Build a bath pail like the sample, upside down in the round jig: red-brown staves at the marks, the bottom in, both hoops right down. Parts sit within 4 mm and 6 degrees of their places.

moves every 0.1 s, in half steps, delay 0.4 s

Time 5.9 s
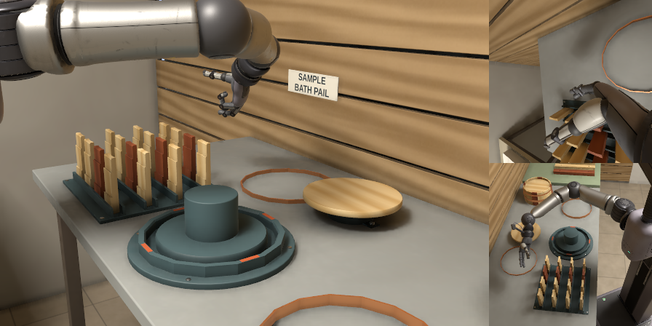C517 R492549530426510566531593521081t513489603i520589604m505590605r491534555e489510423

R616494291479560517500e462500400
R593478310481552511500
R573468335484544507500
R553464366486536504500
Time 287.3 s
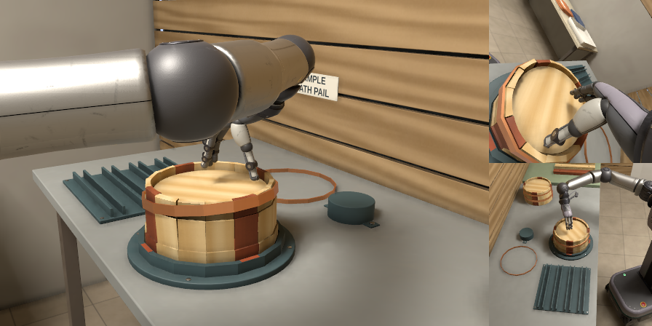C517 R495560438498600502419497558081t513489603i517587605m503590605r490590602e485517359

R497498500
hold
hold
hold
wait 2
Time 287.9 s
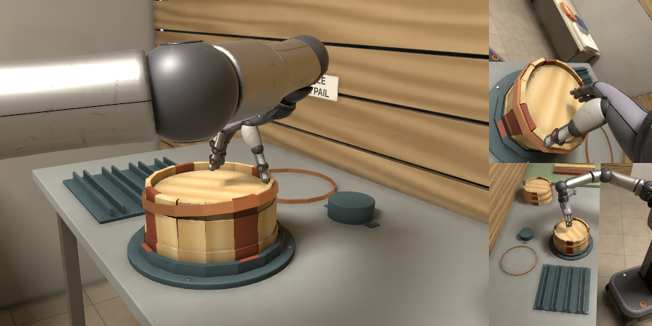C517 R496560437498600501418497557081t513489603i517588605m503590605r490590602e485517360

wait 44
R504502495508500512500
R509506492517500521500
R509512492515500520500
R504514495
R498514499
R497512500
R498514499500500503500
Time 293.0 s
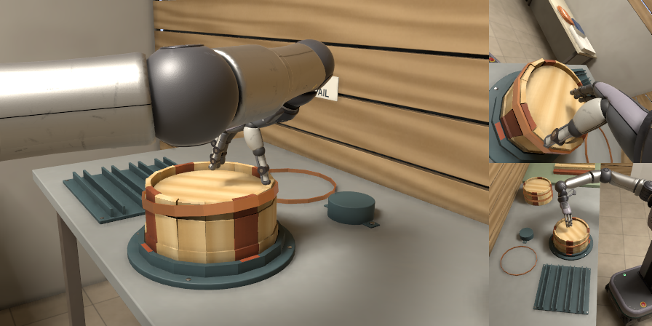C517 R497561437490599507419488557081t513489603i517588605m503590605r490590602e485520359

R498516499502500504500
R500518500503500505500t499502501
R500518500505500507500
R500516500507500511500t499504501
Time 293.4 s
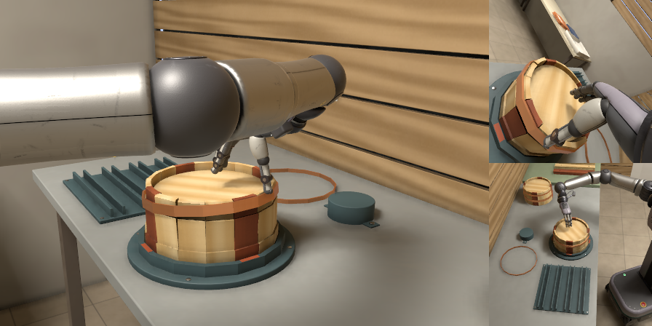C517 R497563436487599509419485556081t514488603i517588605m503590605r490590602e485521359

R501514498510500513500
R503512497513500518500
R504514495517500521500
R503510497512500517500
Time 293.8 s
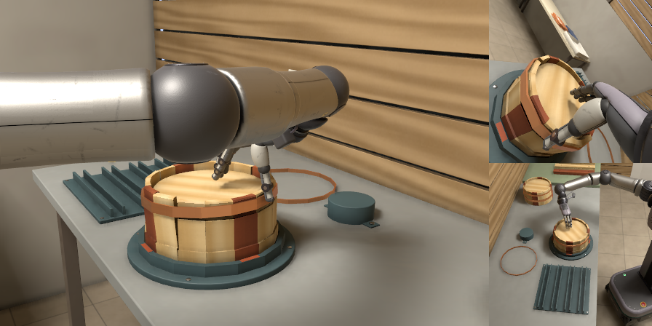C517 R497567436484598511420481556081t513488603i517588605m503590605r490590602e485523359

Rt500502501
Rt500502501
hold
hold
